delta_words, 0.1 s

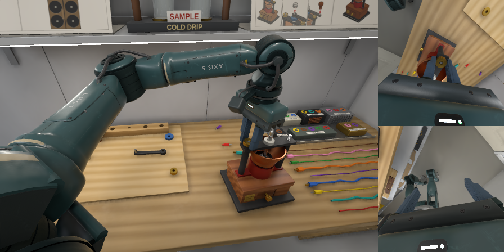R 394 176 -43, 0 100 0, 82 0 -57, 110. L 152 294 350, -1 100 1, -44 -1 90, 25. Base. Head 35 35. Camera 1256, 0 58 82, 100 0 0

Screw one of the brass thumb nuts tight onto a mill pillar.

R right 0 L cw 17 close 24 B500500500 E500500
